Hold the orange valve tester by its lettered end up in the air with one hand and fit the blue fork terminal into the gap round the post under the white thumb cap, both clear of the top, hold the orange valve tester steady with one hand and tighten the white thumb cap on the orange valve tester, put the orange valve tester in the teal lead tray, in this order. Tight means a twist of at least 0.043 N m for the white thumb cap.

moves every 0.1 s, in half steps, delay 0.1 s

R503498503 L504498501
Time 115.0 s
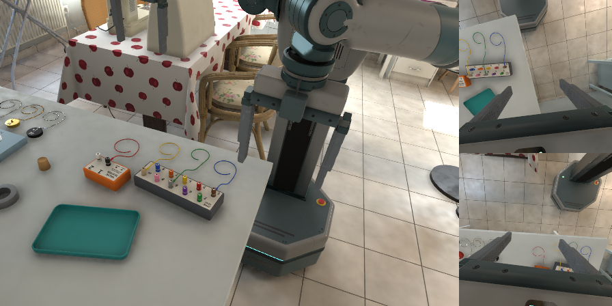C540 R446590470500600500592500461128e439509554 L531593351500600500592500461128e610539381

hold
R501498501500502500500
R500496503499506499500
R499496501497510497500
R496496504496516496500
R494498506494520494500
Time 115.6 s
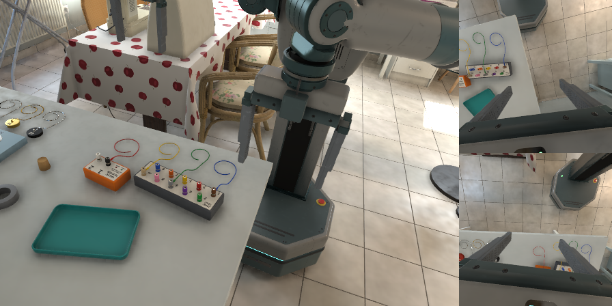C540 R446590470501600499590498457128e439510556 L531593351500600500592500461128e610539381

R492498506494526492500e490528519
R490496504493530490500e489534523
R490498504493534487500e488540524
R490498504493538485500e486546526
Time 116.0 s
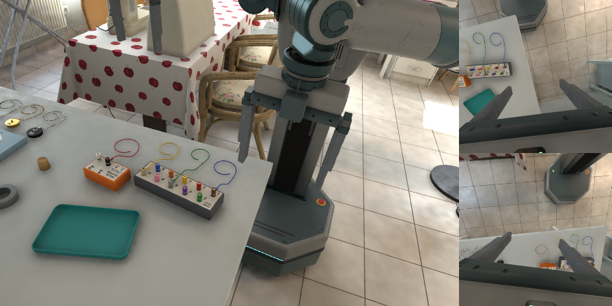C540 R444590471506600495583493445128e438513559 L531593351500600500592500461128e610539381

R490500502493542482500e486550526
R489502500491546480500e486554526
R490502499491548478500e485562524
R493504496492552473500e483570523
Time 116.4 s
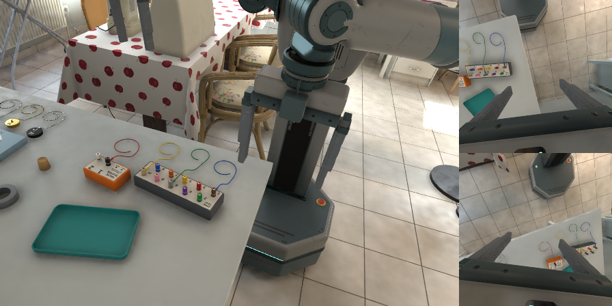C540 R442590471514598488567482428128e436521564 L531593351500600500592500461128e610539381

R494506494494552469500e482576519
R497508489495554468500e482578513
R500508483498554465500e479586505 L501498501
R502510477498552462500e479592499
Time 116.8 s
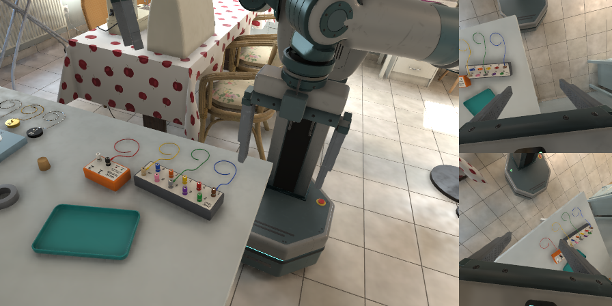C540 R441592469527594478535469412128e433536568 L531593351500600500592500461128e610539381

R505516472499546460500e479594490
R509520467499538460500e478596482
R515524462501530462500e477600469
R522526454501522462500e478606459
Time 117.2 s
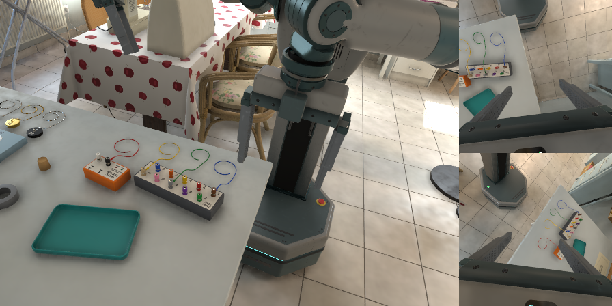C540 R441595464541586470507464407128e430550567 L530593351500600500592500461128e610539381

R527526446502518463500e476604447 Le493504502
R534524439504516462500e479602438
R541518429505512463500e479594421
R550514420508510463500e480588406
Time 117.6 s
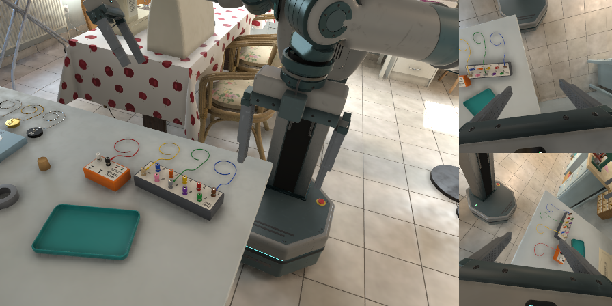C540 R445598456553578466492465407128e428561562 L530593351500600500592500461128e610540381

R555508414509506467500e483572397
R561502411511504469500e487564393
R565494410514500471500e490548384
R566492408515500476500e492536378
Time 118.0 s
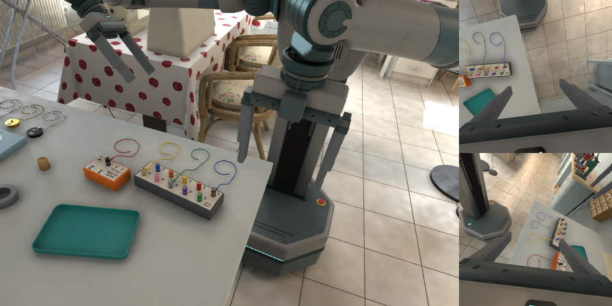C540 R454600441567567469482475405128e424576543 L530593351500600500592500461128e610540381

R562490404517500483500e497524374
R555494403517500491500e499508374
R551494402518502498500e504496373
R548492402518502504500e508484374
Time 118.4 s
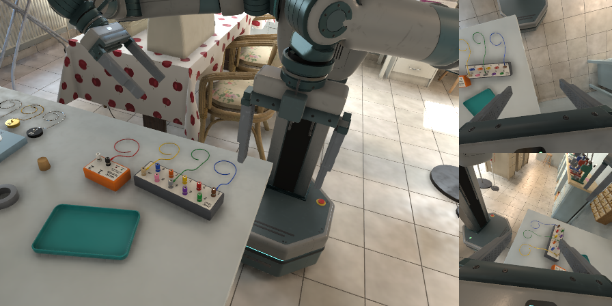C540 R463599425572565476481486403128e424578523 L530593351500600500592500461128e610540381

R547488403518504507500e511470377
R535490406519506515500e515460381
R515500409520510525500e518448389
R490510412519516535500e520440399
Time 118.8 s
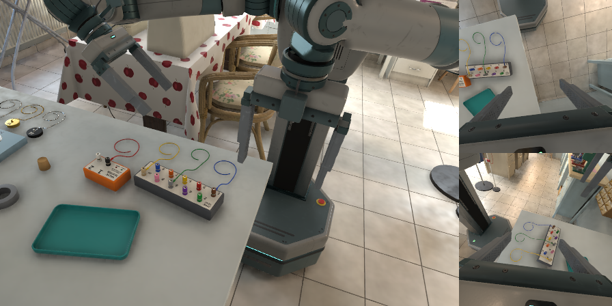C540 R468599410568571482479495402128e426572504 L530593351500600500592500461128e610539381

R468514416518520542500e522436405
R452510420516524546500e524432415
R441500426515526551500e528428419
R435490432512526551500e530424426
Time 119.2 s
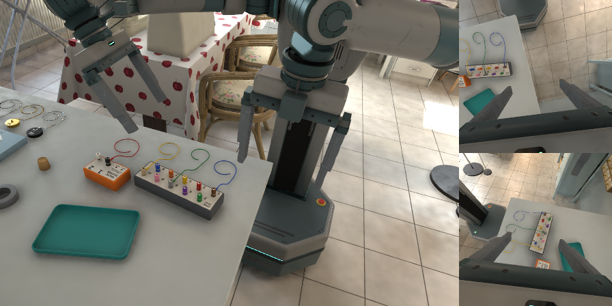C540 R463601398551585484470499404128e428565494 L530593351500600500592500461128e610539381

R435482440511524552500e531424436
R443480456512520551500e534424436
R459484474516512549500e537430439
R473488491522506546500e541434437
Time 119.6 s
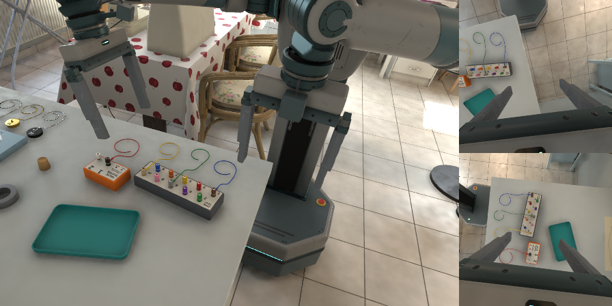C540 R453599389524596486460497409128e433552483 L530593351500600500592500461128e610539381

R482486502523502542500e541438443
R485482507523502539500e542442448
R483478512522502538500e542446451
R482474510519502535500e540450455
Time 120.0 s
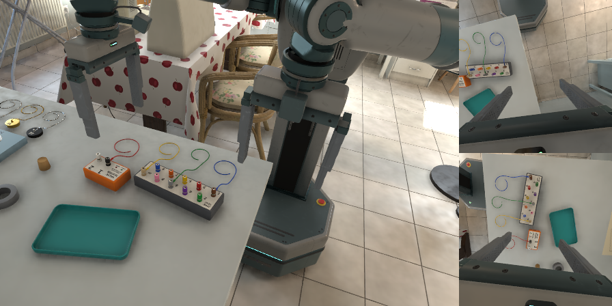C540 R450597388501600498458499409128e439542475 L530593351500600500592500461128e610539381

R483472512517504531500e539454460
R482472510515504528500e535462464
R485474510512504525500e531466471
R486474509510502521500e528472474
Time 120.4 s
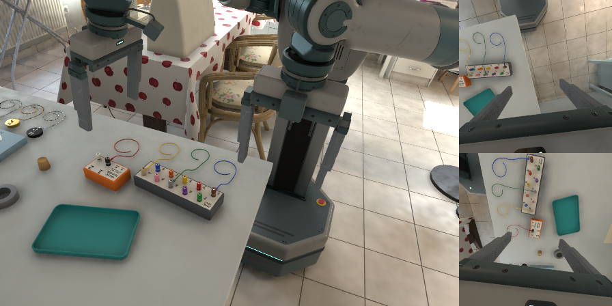C540 R446594390485599508457500410128e444534470 L530593351500600500592500461128e610539381

R489478509507502518500e522478480
R492480506506502514500e520484483
R496486504504502510500
hold
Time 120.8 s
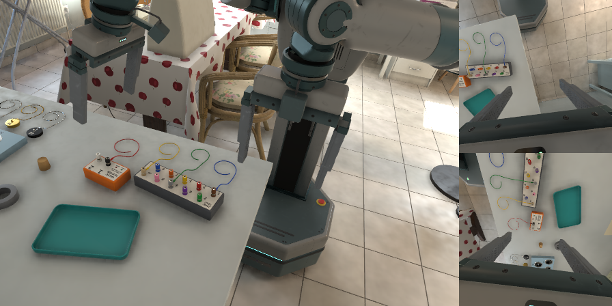C540 R444591391476596512456500410128e447530468 L530593351500600500592500461128e610539381

hold
hold
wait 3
R507494504
hold
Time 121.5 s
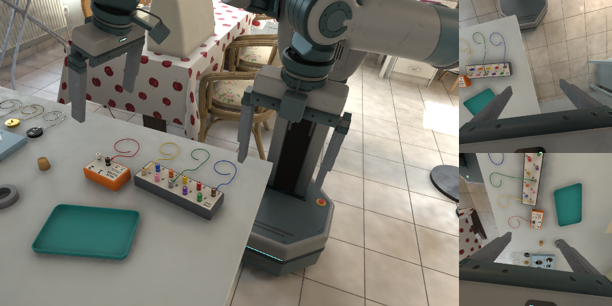C540 R444590391474596513455500411128e448529467 L530593351500600500592500461128e610539381

hold
hold
hold
R501512501501500504460
R500528503504500510460
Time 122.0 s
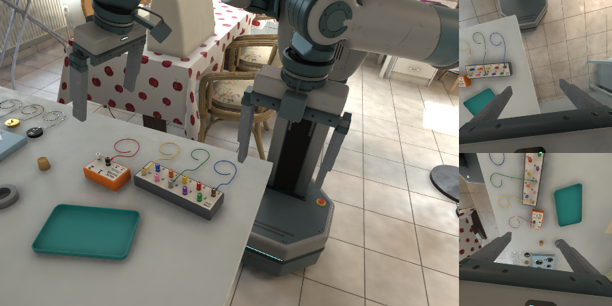C540 R444590391474596513455500411128e448529467 L530593351500600500592500461128e610539381

R499556504509500520467
R494580506513500527500
R494604506518498534500e529546447
R492618506518498536500e534554439
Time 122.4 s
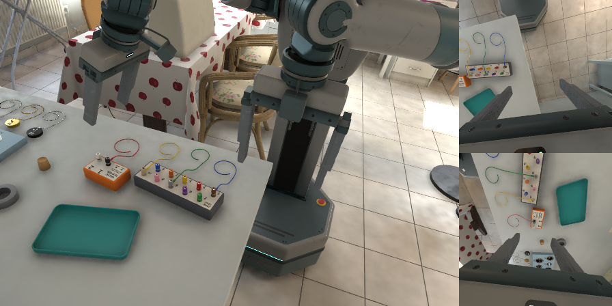C540 R444599392465592518455500411084e450533462 L530593351500600500592500461128e610539381

R494620506516498535500
R494614506515500531500
R497606506509500522500
R499594504506500514500
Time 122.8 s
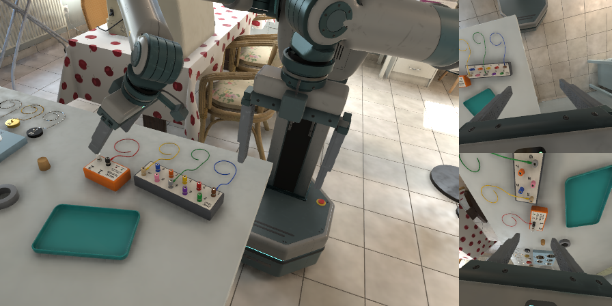C540 R442616392450583525456500410084e454540456 L531593351500600500592500461128e610539381

R500576503
R501556501e512538481
R503534503e510522487
hold
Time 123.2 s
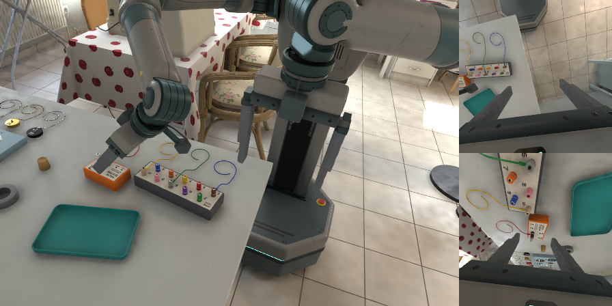C540 R442630392445579528455500410084e456549451 L530593351500600500592500461128e610539381

hold
hold
R501498501
hold
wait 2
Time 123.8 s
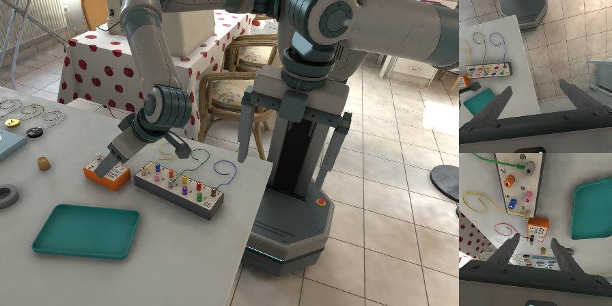C540 R442632392445579527456500410084e456549451 L531593351500600500592500461128e610539381

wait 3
R497508503
R493518504
R489532506
R489540506
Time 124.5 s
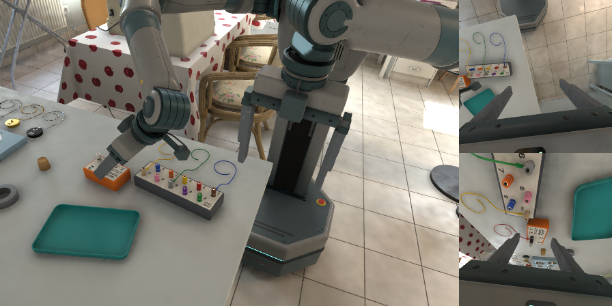C540 R441634393445579527455500410084e456550451 L531593351500600500592500461128e610539381

R492546506500498500500
R493546504
R494540506
R496534504
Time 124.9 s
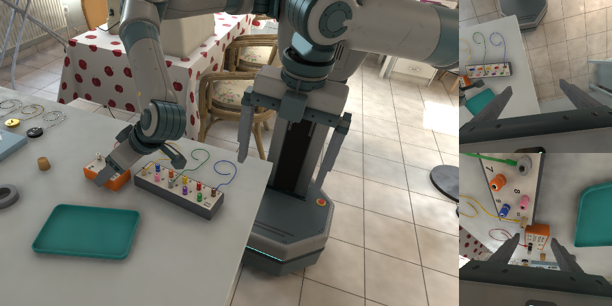C540 R439642393445579527456500410084e455556451 L531593351500600500592500461128e610539381

R499522504
hold
hold
hold
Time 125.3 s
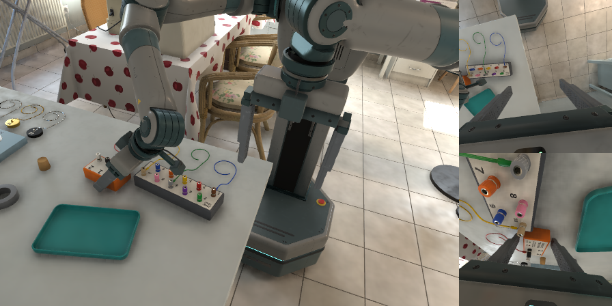C540 R439645393445579527456500410084e455558451 L531593351500600500592500461128e610539381

hold
R501498501500500500460
R501498501500500500460
R501498501500500500460
R501498501500500500490
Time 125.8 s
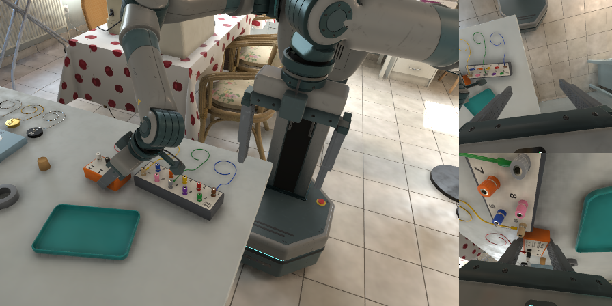C540 R439645393445579527456500410059e455558451 L531593351500600500592500461128e610539381

R501498501500500500490
R501498501500500500490
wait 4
R503484503 L499502507500488503460
R503464503e506478494 L496506510500476503460
R501432501 L493508516501464504460
R501404501 L490510519503458506460
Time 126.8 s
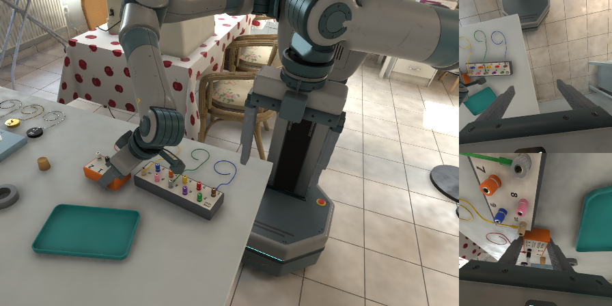C540 R439644394445579527456500410059e455557452 L530594352499600500594501466099e610540381

R503378503 L486512523504448507460
R503360503 L482516527503438508460
R504350504501498501500e504420513 L481518529503428508468
R509350508503494500500e504420515 L479520530504424510500
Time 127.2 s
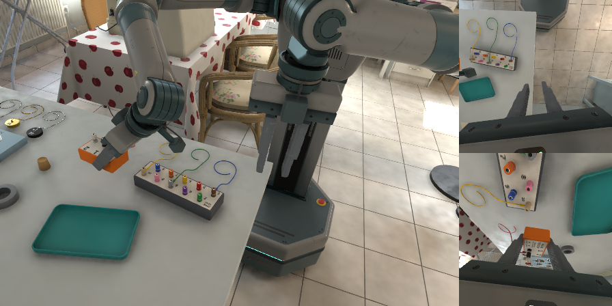C540 R439624393445579527457500410059e454543455 L527597355496600501600504497016e611542380

R520362522508478500500e498418528 L479520530504422510500
R533380538514460500500e488424541 L479522530504422510500
R543414550518442498500e478436551 L478522531504422510500
R550448560521434498500e473450557 L478522531504422510500
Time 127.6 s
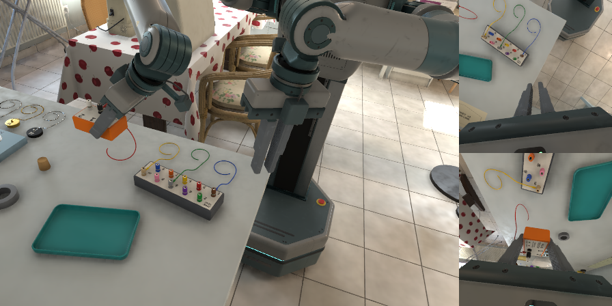C540 R441605396442578523466503406059e453533459 L524600359491600500594508534016e612543379

R556472563524428498500 L478520531506422511500
R559484563525426497500 L478520529506422511500
R559488563525426497500 L479520527504422510500
R562492563525426497500 L478520529504422510500
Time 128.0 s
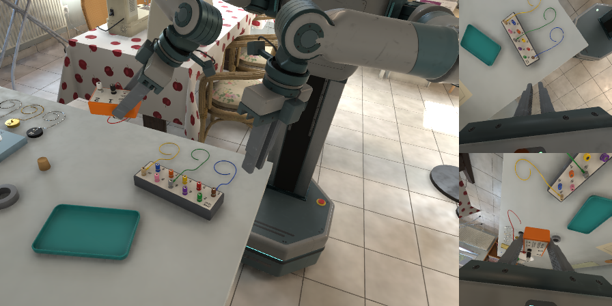C540 R449598405437577509504514401059e448525469 L520603364486599498570511570016e614545379

R563492564525424497500e474482553 L479520530504422510500e493502502
R563492564525424497500e475482554 L479520530503422511500
R563492564524426495500e477482556 L481520529503422511500
R565494563523426497500 L481522529504422510500
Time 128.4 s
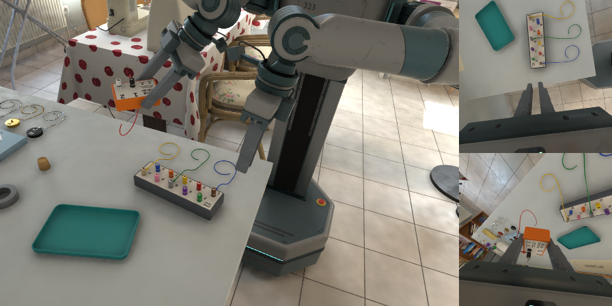C540 R459597416438578491548528417059e442521481 L516607369483598492529513595016e613545379

R560494558523432497500 L481520529504422510500
R555494553520440497500 L481522529504422510500
R545496543516452498500 L482520527504422510500
R536496532513464498500 L482520527504422510500
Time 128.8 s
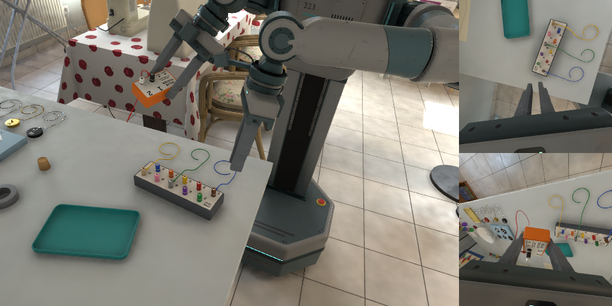C540 R468596425445581478575535443059e439520489 L512611373482598487486511598016e609545380

R523496519508478500500 L482520527503422511500
L482522527503422511500
L483522529504422510500
R506498503500498500500 L483522529504424510500
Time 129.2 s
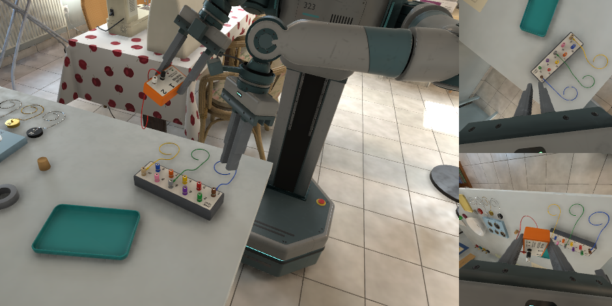C540 R471596428449582475581537454059e438519491 L509614377483597482450508586016e606546381

L485526527504426510500
L486536526503432508500
L490554519502446507500
L495568514501464504500
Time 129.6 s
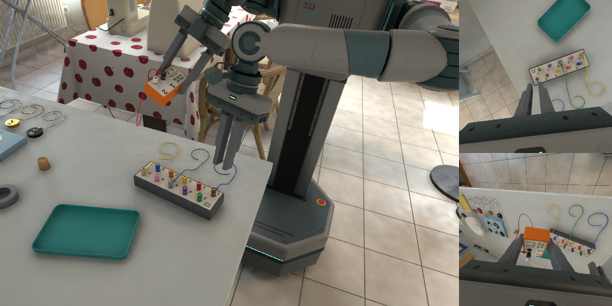C540 R472596428449582475581537455059e438520491 L506619381487597478419502559016e600548383

L499568507501480504500
R503496500 L500556506
L503534503
L503518503
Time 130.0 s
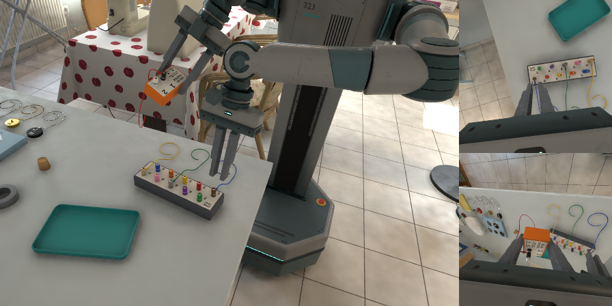C540 R472596428449582475582537455059e438519491 L505630382488597477411500545016e597555384

hold
hold
hold
hold
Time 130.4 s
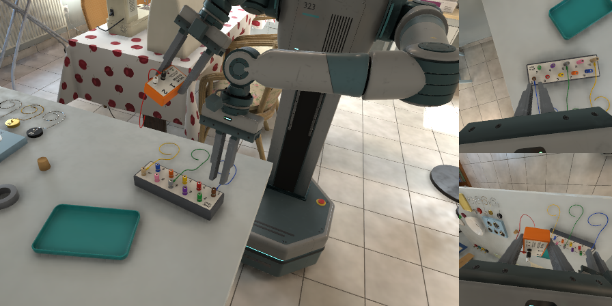C540 R472596428449582475582537455059e438519491 L505632382488597477411500545016e597556384

hold
hold
R504498501 L506494503
hold
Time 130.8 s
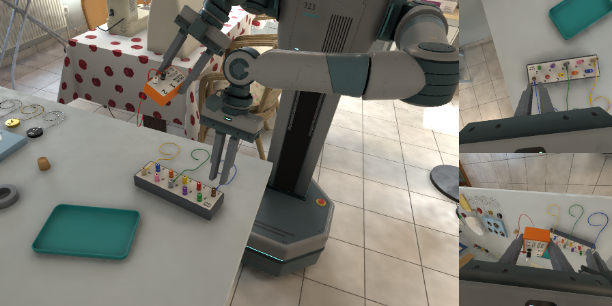C540 R472596428449582475582537455059e438520491 L505632382488597477411500545016e597556384

hold
hold
hold
L503508497
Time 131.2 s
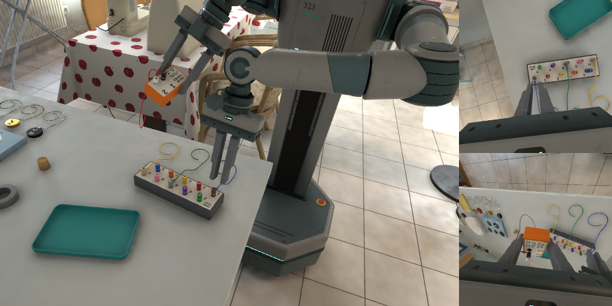C540 R472596428449582475582537455059e438520491 L506631382488597477411500545016e597555383

L503516494499500499500
L503526494
L503528497
L503528500e496516501
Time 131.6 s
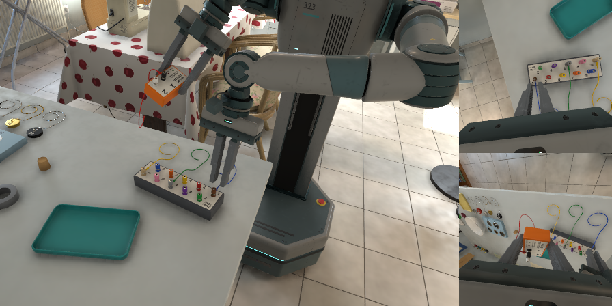C540 R472596428449582475582537455059e438520491 L506634381489597477411501545016e597557384

L503526500e499512501
Re501500499
L501508501
L501500501
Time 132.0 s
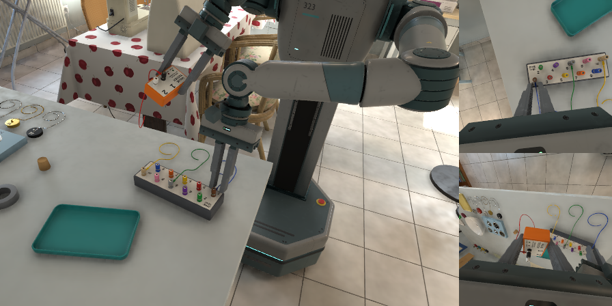C540 R472596428449582475582537455059e438519491 L506638381489597477411501545016e596558384

hold
hold
hold
L504498501500500500484
hold
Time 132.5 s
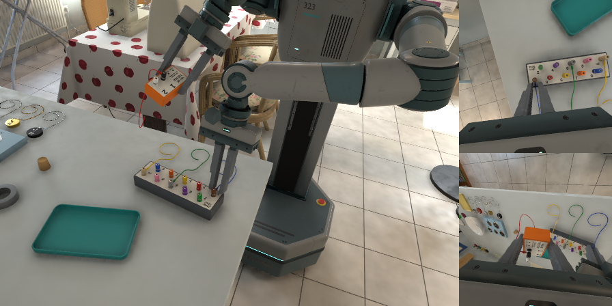C540 R472596428449582475582537455059e438519491 L506639381489597477411501545009e596558384

hold
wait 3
L504498507
L509498511
L510498515
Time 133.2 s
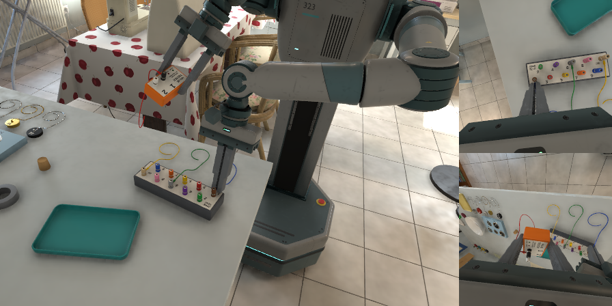C540 R472596428449582475582537455059e438519491 L506639382489597477411501545004e596558384

L512498517
L510498518
L509498517
L507498513
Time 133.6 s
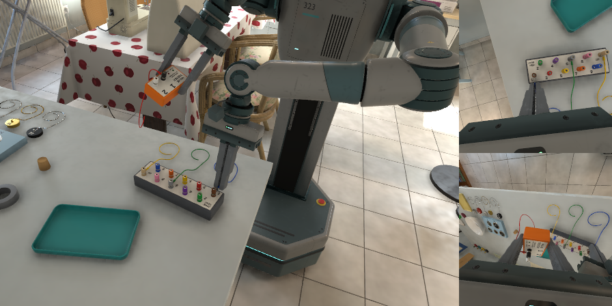C540 R472596428449582475582537455059e438519491 L507639384489597476411501545004e597558383

L506498508
hold
hold
hold
L503484503
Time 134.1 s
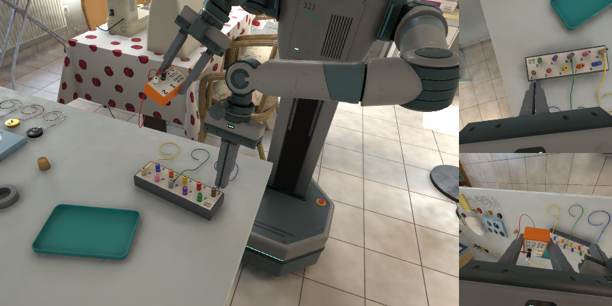C540 R472596428449582475582537455059e438519491 L508639385489597477411501545004e597558383

R507496501 L504466504
R517496503 L506438506
R535494504 L507412510
R559492505 L509386511
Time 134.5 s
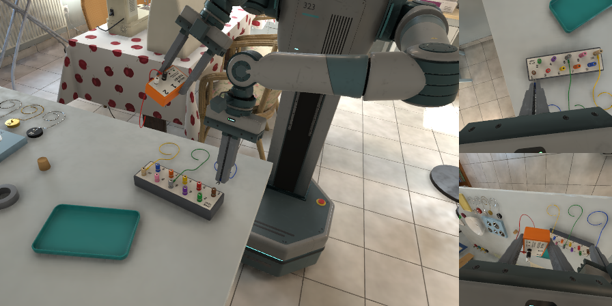C540 R473596428449582475582537455059e439519490 L508633386489597476411501545004e598556383

R585490504 L510368513
R612488505e571462410 L510356513503492500500
R632488508e592454394 L507356513506482500500
R646488508e610452386 L503376511513464498500
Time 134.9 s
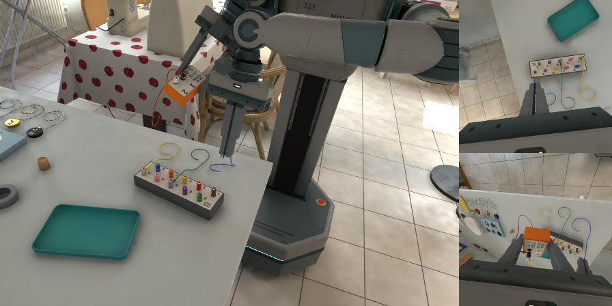C540 R489595429449582475581537455059e449513476 L509610388489597477409500542004e599541384

R652488510e624454386 L499404510517448497500
R656488509e635458392 L493436507520436497500
R656488509 L490458507521430495500
R657488510 L490470504521426495500
